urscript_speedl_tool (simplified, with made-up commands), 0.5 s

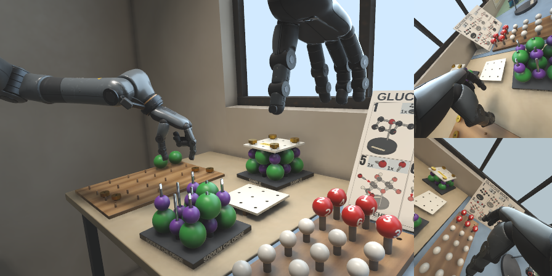R 126 37 380, 0 100 0, 80 0 60, 96, tips 17 -13 122, 29 106 123, 6 107 125, -18 107 121. L -92 199 771, 1 100 0, -100 1 6, 36, tips 17 -10 124, 27 -82 125, 6 -44 75, -13 -41 67. Base. Camera 329, -2 20 98, 100 8 0

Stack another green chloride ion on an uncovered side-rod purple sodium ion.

right: speedl(in_tool([0.000, 0.000, 0.000, 0.00, 0.00, 0.00]), a=5)
right: rq_move(0)
right: set_thumb([0.000, 0.000, 0.000])
right: set_index([0.000, 0.000, 0.000])
right: set_middle([0.000, 0.000, 0.000])
right: set_ring([0.000, 0.000, 0.000])
left: speedl(in_tool([-0.220, 0.091, 0.031, 0.01, 0.00, 0.14]), a=5)
left: rq_move(159)
left: set_thumb([0.000, 0.000, 0.000])
left: set_index([0.000, 0.000, 0.000])
left: set_middle([0.000, 0.000, 0.000])
left: set_ring([0.000, 0.000, 0.000])
set_base([0.000, 0.000, 0.000])
